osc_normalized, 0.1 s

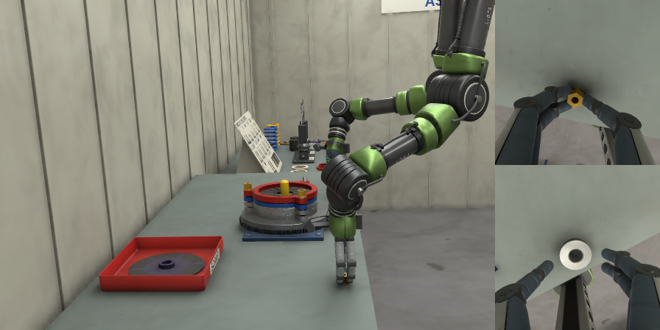R 426 -299 54, -3 -7 -100, -40 -91 7, 71, tips 0 -45 145, 12 43 146, -12 43 146. L 423 419 19, 0 7 -100, 11 -99 -7, 13, tips 0 14 144, 12 -17 146, -12 -14 145. Base. Camera 437 1609 519, 15 -97 -20, -99 -14 -6

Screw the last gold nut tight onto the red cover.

[0.000, 0.000, 0.000, 0.000, 0.000, 0.000, -0.15, 0.000, 0.000, 0.000, 0.000, 0.000, 0.000, 0.000, 0.000, 0.000, 0.000, 0.000, 0.000, 0.000, 0.000, 0.000, 1.00, 0.000, 0.013, 0.011, 0.000, 0.000, 0.000, 0.000, -0.012, 0.006, 0.000, 0.000, 0.000]
